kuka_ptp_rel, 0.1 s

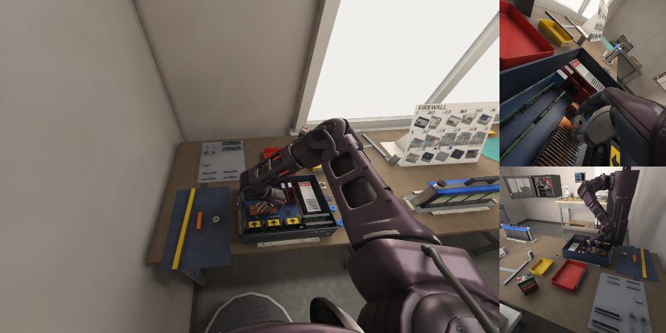R joints 88 21 -135 93 79 -81 173, 445 -183 59, 0 0 -100, -8 -100 0, 18, tips 12 23 105, 20 54 105, 5 53 105, -8 35 48, -18 35 43. Torso joints 764. Base. Head -12 48. Camera 128 -18 664, 65 -14 -74, -21 -98 0

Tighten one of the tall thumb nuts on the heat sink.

PTP_REL {A1 0.27, A2 0.06, A3 -0.40, A4 1.06, A5 -1.11, A6 0.31, A7 -0.51}
GRIP(2.9)
SET_thumb({thumb_x -3.0, thumb_y -8.0, thumb_z 3.0})
SET_index({index_x 1.0, index_y 4.0, index_z 1.0})
SET_middle({middle_x 0.0, middle_y 3.0, middle_z 1.0})
SET_ring({ring_x 0.0, ring_y 0.0, ring_z 1.0})
